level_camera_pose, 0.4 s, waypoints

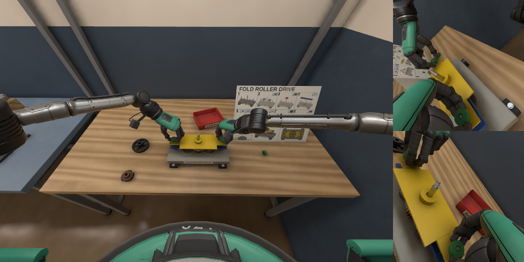R 123 479 371, 1 100 -1, -52 1 85, 20, tips 12 29 124, 25 62 125, 5 65 125, -10 43 56, -22 42 51. L -106 479 377, 1 100 1, -99 0 17, 20, tips 20 -29 124, 24 -65 126, 5 -62 124, -10 -43 56, -22 -41 51. Base. Head 0 47. Camera 605, 0 75 66, 100 0 0
R531620343501600499448501585020t500500500i500500500m500500500r500500500l500500500 L473620344501600501401500517020t500500500i500500500m500500500r500500500l500500500 B500500500 E500500

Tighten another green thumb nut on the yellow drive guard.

R531620343501600499448501586030t501494500i500507500m500506500r500499501l500500501 L474620343500600500402500518029t499506500i500494500m500493500r500500501l501500501 E500499
